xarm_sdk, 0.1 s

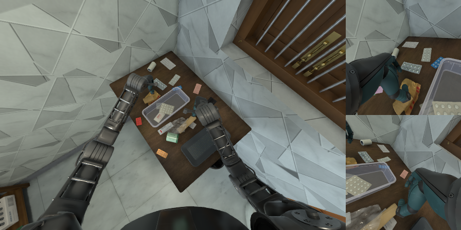R 482 -157 904, 5 12 -99, 93 -37 0, 26, tips 17 19 107, 16 74 107, 6 44 74, -10 40 66. L 671 78 873, -2 -18 -98, -100 1 2, 26, tips 16 -18 107, 16 -74 108, 6 -43 74, -10 -40 66. Base. Head -6 69. Camera 216 -5 1518, 36 -4 -93, -10 -99 0
right.set_servo_cartesian([482.0, -156.8, 903.7, -180.0, -7.6, 68.5])
right.set_gripper_position(227)
right.move_thumb(16.6, 18.6, 106.5)
right.move_index(16.3, 74.4, 107.5)
right.move_middle(6.0, 43.9, 74.0)
right.move_ring(-10.1, 39.9, 66.2)
left.set_servo_cartesian([671.2, 77.7, 873.3, 178.6, -10.2, -90.4])
left.set_gripper_position(226)
left.move_thumb(16.0, -18.2, 106.9)
left.move_index(16.3, -74.3, 107.9)
left.move_middle(6.0, -43.3, 74.0)
left.move_ring(-10.0, -40.1, 65.9)
base.move(0.0, 0.0, 0.0)
head.move(-5.8, 68.7)

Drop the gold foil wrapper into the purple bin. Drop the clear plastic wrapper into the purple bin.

right.set_servo_cartesian([465.3, -95.8, 884.3, -179.4, -10.0, 61.4])
right.set_gripper_position(127)
right.move_thumb(16.6, 24.5, 105.3)
right.move_index(17.4, 68.5, 105.5)
right.move_middle(6.0, 43.9, 73.0)
right.move_ring(-10.1, 40.4, 65.1)
left.set_servo_cartesian([684.8, 76.0, 841.7, 179.1, -11.0, -90.3])
left.set_gripper_position(136)
left.move_thumb(16.2, -24.1, 105.6)
left.move_index(17.3, -68.3, 105.8)
left.move_middle(6.0, -43.3, 72.9)
left.move_ring(-10.0, -40.0, 64.9)
head.move(-5.9, 68.6)
